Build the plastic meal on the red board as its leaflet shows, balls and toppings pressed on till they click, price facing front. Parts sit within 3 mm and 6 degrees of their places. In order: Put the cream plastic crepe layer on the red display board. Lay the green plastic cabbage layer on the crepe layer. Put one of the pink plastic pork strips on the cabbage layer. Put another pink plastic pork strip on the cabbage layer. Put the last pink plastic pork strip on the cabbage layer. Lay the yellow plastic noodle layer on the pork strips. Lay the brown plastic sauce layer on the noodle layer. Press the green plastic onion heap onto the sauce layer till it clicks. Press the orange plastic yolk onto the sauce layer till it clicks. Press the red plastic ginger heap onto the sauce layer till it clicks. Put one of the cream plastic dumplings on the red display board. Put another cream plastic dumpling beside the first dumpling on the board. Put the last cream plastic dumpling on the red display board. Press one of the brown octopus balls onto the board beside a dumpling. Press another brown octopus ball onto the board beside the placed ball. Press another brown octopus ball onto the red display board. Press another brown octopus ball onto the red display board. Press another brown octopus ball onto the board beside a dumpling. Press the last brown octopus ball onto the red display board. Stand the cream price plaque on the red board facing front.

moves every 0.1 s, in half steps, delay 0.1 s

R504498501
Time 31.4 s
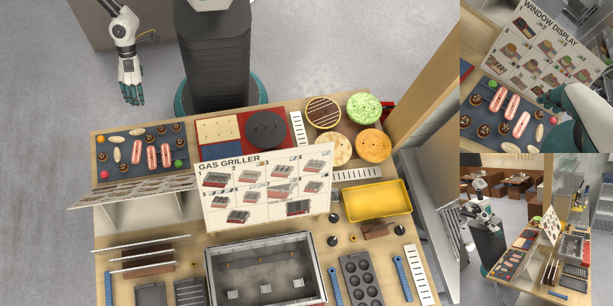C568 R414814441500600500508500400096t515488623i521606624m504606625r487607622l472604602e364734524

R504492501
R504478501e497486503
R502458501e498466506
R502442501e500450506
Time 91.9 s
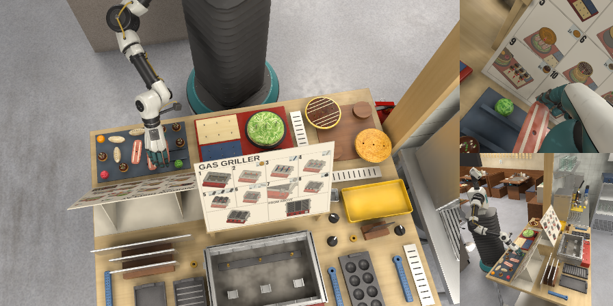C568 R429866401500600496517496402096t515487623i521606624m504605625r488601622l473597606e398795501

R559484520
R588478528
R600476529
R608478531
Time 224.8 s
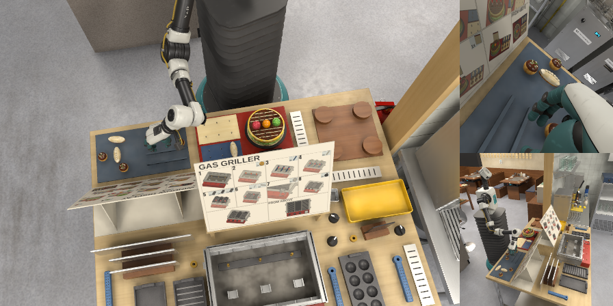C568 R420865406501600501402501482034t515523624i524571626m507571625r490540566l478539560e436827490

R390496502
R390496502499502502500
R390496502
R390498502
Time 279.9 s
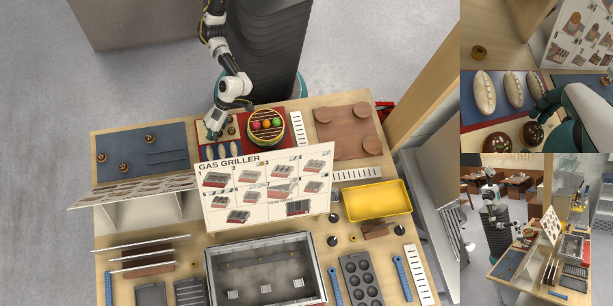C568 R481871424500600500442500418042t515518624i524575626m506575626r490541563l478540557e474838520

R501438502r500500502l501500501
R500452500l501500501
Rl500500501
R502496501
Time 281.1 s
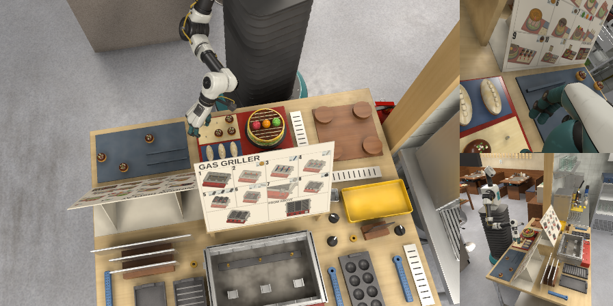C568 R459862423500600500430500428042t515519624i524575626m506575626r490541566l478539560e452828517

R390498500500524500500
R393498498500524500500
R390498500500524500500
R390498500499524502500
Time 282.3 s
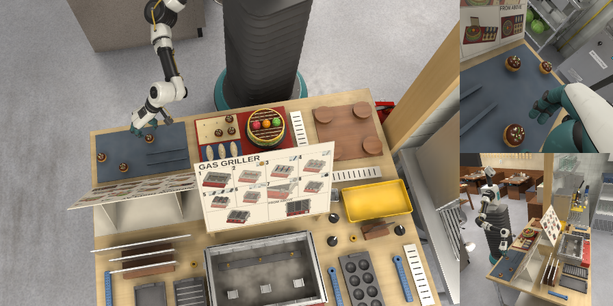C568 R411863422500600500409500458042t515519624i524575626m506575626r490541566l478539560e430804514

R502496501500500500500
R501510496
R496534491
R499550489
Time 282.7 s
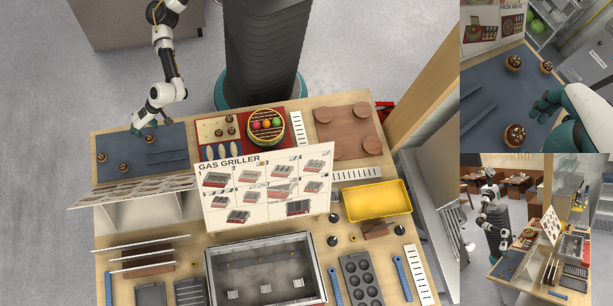C568 R411866421500600500409500458042t515519624i524575626m506575626r490541566l478539560e433808513

R502548492
R503536497
R502524501
R501512502
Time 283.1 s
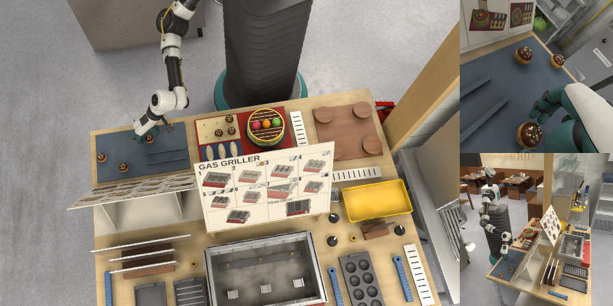C568 R411875419500600500409501458042t515519624i524575626m506575626r490541566l478539560e440815511

hold
hold
hold
Rt500505500i500494500m500494500
hold
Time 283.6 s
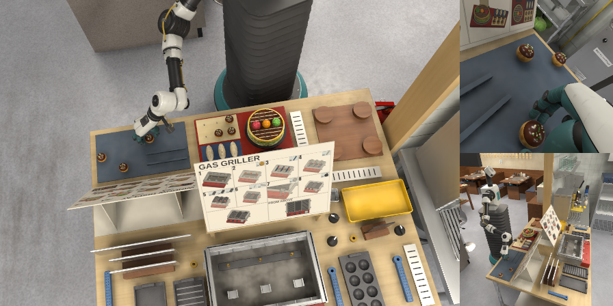C568 R411876420500600500409500458039t515520624i524573626m506574626r490541566l478539560e441815511

Rt500505500i500494500m500494500
Rt500504500i500494500m500494500
Rt501500500i500499500m500498499
Rt501507499i499497499m500497498l500500499
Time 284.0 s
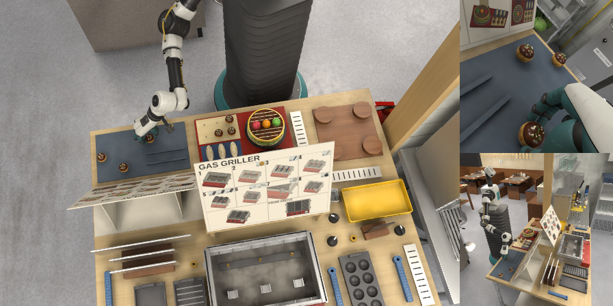C568 R411876420500600500409500458031t515522625i524568626m506568626r490541566l478539560e440815511

Rt501514496i499495498m500495497r500500497l501500497
Rt501519495i499492497m500493497
R501490502t501517496i499492498r500500497l501501497
R501478502i499491498m499491498r500500497l501501497
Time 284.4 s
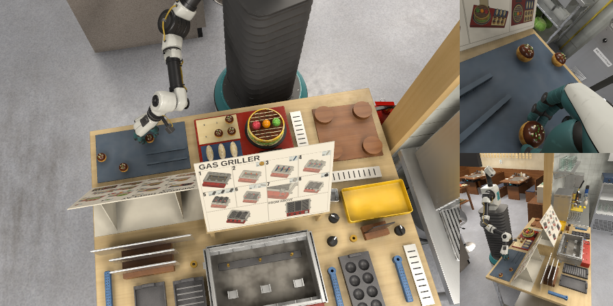C568 R411876420500600500409500458029t515525624i524568625m507568625r490541563l479539556e440815511

R502454501
R502428501r500500497l500500498
R501430502
R501458502t501517496r500501497l500500498
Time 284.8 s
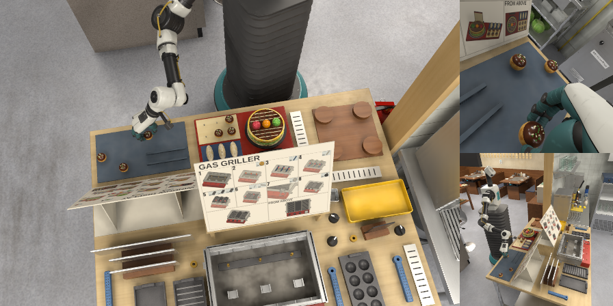C568 R411865420500600500409500458028t515524624i524567625m506567625r490541559l479540554e433807512

hold
hold
Rr500501498l500501499
R508498502
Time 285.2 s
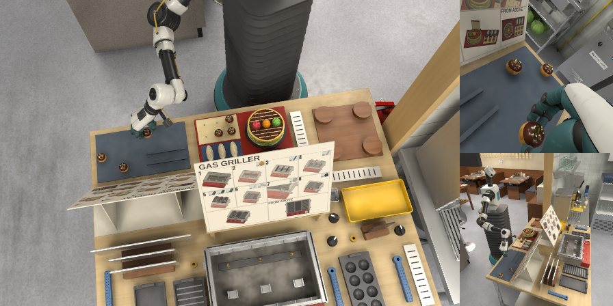C568 R411863420500600500409500458028t515524624i524567625m506567625r490542557l479540552e432806512

R529498508500496500500
R558500515500492500500
R587502523500486500500
R603504525500484500500
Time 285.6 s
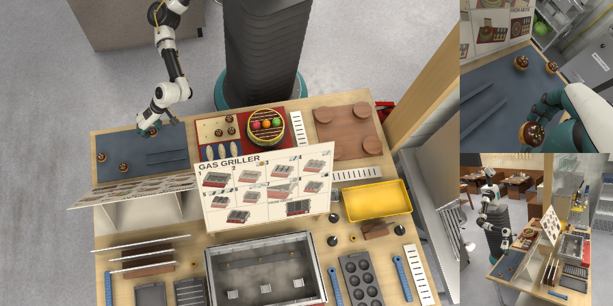C568 R421864422500600500412500453028t515524624i524567625m506567625r490542556l478541551e432808515

R609504527500482500500
R611506527500482500500
R611506526500482500500
R611504526500482500500
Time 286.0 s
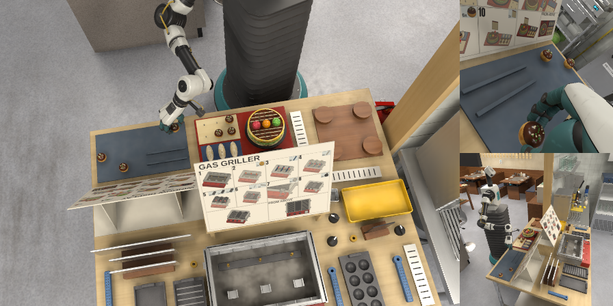C568 R443865428500600500418499442028t515524624i524567625m506567625r490542556l478541551e439819520

R613504526502482501500
R611506526502482501500
R611506526501482498500
R605506526501482498500
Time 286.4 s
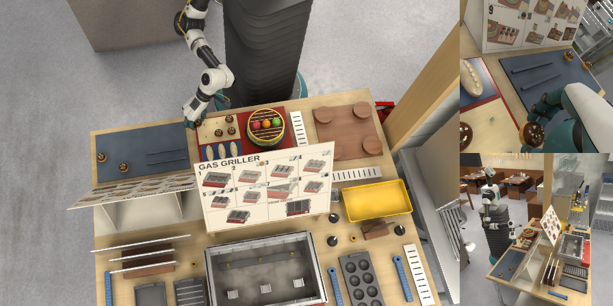C568 R465867433500600500426500432028t515524624i524567625m506567625r490542556l478541551e457833525

R586504521500486500500
R562502515500490500500
R533500509
hold
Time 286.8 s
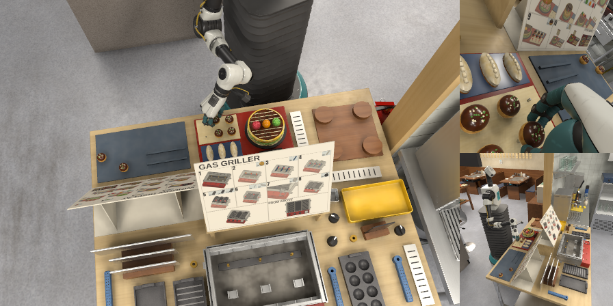C568 R479868436500600500432500427028t515524624i524567625m506567625r490542556l478541551e471839529

R502498501
Rt500517495m500493497r499501500l500501500
hold
R502500501
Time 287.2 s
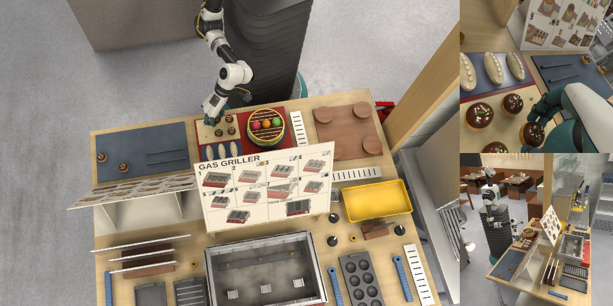C568 R479868436500600500432500427028t514524624i524567625m506568625r490543556l478542551e471839529

R501506502
R501512502
R501512502
R502512501
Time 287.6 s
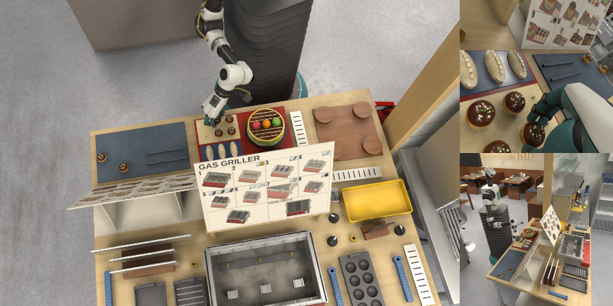C568 R479870436500600500432500427028t514525624i524567625m506568625r490543556l478542551e471840530

R502510501
R501508502
hold
hold
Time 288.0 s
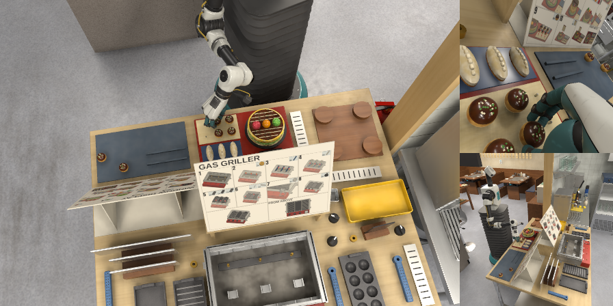C568 R479872437500600500432500427028t514525624i524567625m506568625r490543556l478542551e472840530

R502498501
hold
Rt503520495i498489497m500490497
R502506501t504530489i497484495m500485494
R502514501t504532489i497483495m500484494
R502520501t505533488
R501526502
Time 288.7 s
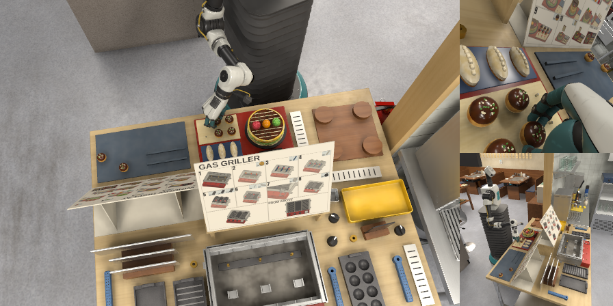C568 R479873436500600499432499427027t513525624i524566625m507567625r490543556l478542551e472840530

R501526502
R502522501t505533488m499484494
R502508501
R502494501
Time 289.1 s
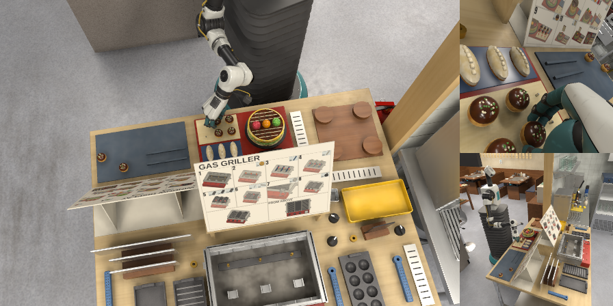C568 R479873436500600499432499427027t513525624i524567625m506567625r490543556l478542551e472840530

R502492501
hold
hold
Rt504526492i498487496m500488495
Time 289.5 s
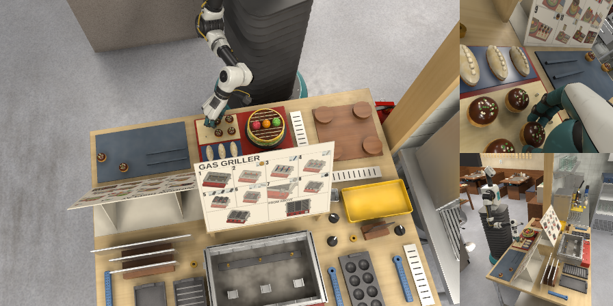C568 R479873436500600500432500427027t513525624i524567625m506567625r490543556l478542551e472840530

Rt501509498i499495499m500495499
R502494501t500499500i500501500m500501500
Rt500497500i500503500m500503500
Rt500495500i500505500m500504500
Rt501495500i500507500m500506500r500498503l501498502
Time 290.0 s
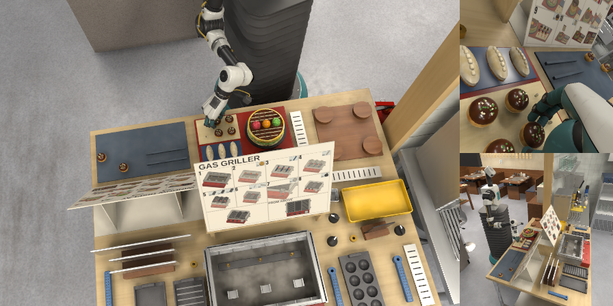C568 R479872436500600500432500427034t513521624i524570626m506571626r490543556l478542551e472840530

Rt501497500i500504500m500504500r500499503l500499503
Rt501499500r500498506l501498506
R501496502
R501488502r500500504l500500503
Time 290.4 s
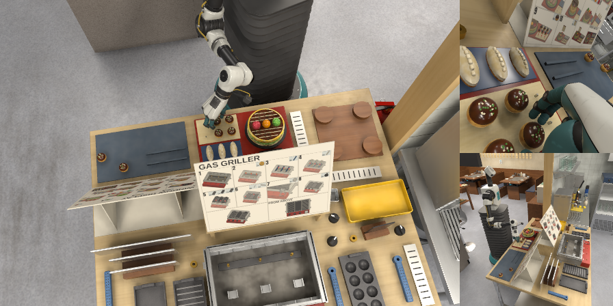C568 R479872436500600500432500427041t514518624i524574626m506575626r490540562l479539557e472840530

R502474501r500500502l500500502
R502450501r500500502
R502436501r500500502
R502452501l501500501
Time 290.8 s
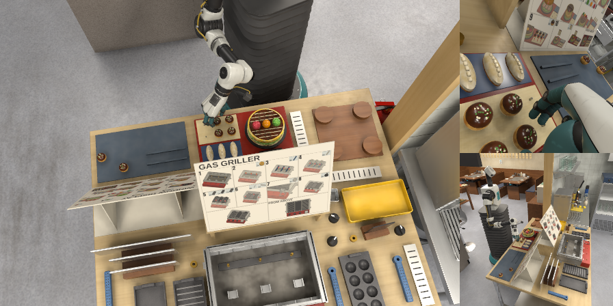C568 R479864437500600500432500427041t514518624i524574626m506575626r490541565l478539559e470839528

Rr500500501
hold
hold
B501497499
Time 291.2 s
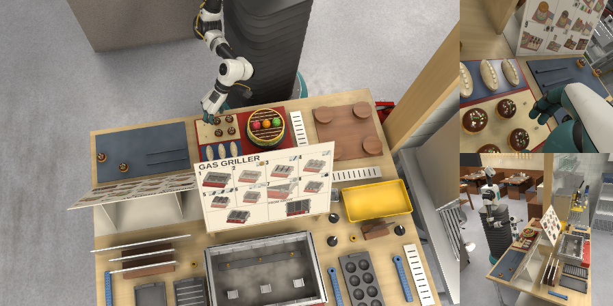C568 R479862436500600500432500427041t514518624i524574626m506575626r490541566l479539560e470838527

B502489495
B503478490
B505467484
B507458481
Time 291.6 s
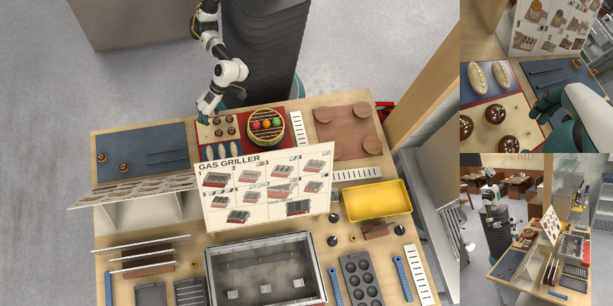C568 R469861434500600500430500429041t514518624i524574626m506575626r490541566l479539560e461838524

B508452478
B508449477
B507451477
R505494503 B506456479
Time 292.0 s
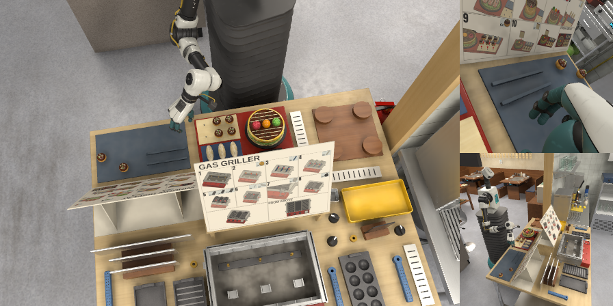C568 R441862426500600500425500434041t514518624i524574626m506575626r490541566l479539560e441838517

B506463483
B504473488
B502485493
hold
